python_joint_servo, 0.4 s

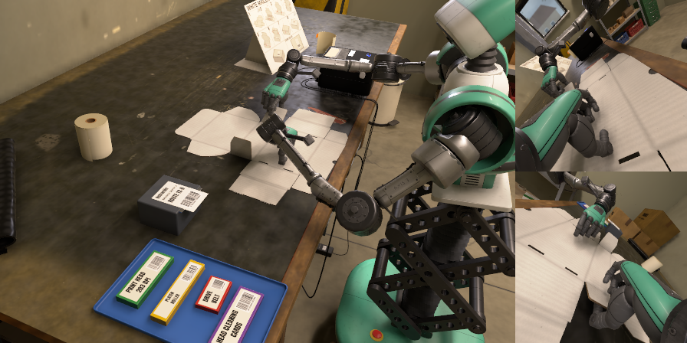R joints 71 32 -56 58 110 -73 -74, 610 -125 20, 2 27 -96, 9 96 27, 24, tips 16 20 106, 17 74 107, 6 43 74, -10 40 66, -21 39 60. L joints 48 32 -37 92 87 -78 -56, 498 62 4, 0 -20 -98, 1 98 -20, 24, tips 17 -20 106, 17 -74 107, 6 -44 74, -10 -40 67, -21 -39 60. Torso joints 222. Base. Camera 205 1149 748, 27 -76 -59, -93 -37 5
right.servo_j([1.234, 0.562, -0.972, 1.009, 1.928, -1.274, -1.284])
right.gripper.move(0.024)
right.move_thumb(0.016, 0.020, 0.106)
right.move_index(0.017, 0.074, 0.107)
right.move_middle(0.006, 0.043, 0.074)
right.move_ring(-0.010, 0.040, 0.066)
right.move_little(-0.021, 0.039, 0.060)
left.servo_j([0.830, 0.556, -0.644, 1.598, 1.523, -1.362, -0.982])
left.gripper.move(0.024)
left.move_thumb(0.017, -0.020, 0.106)
left.move_index(0.017, -0.074, 0.107)
left.move_middle(0.006, -0.044, 0.074)
left.move_ring(-0.010, -0.040, 0.067)
left.move_little(-0.021, -0.039, 0.060)
torso.move(0.222)
base.move(0.000, 0.000, 0.000)

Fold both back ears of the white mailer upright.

right.servo_j([1.236, 0.622, -0.985, 1.225, 1.820, -1.082, -0.957])
right.move_thumb(0.017, 0.019, 0.106)
right.move_middle(0.006, 0.044, 0.074)
left.servo_j([0.825, 0.553, -0.643, 1.589, 1.527, -1.359, -0.992])
left.gripper.move(0.026)
left.move_thumb(0.017, -0.018, 0.108)
left.move_index(0.016, -0.074, 0.108)
left.move_little(-0.021, -0.039, 0.059)
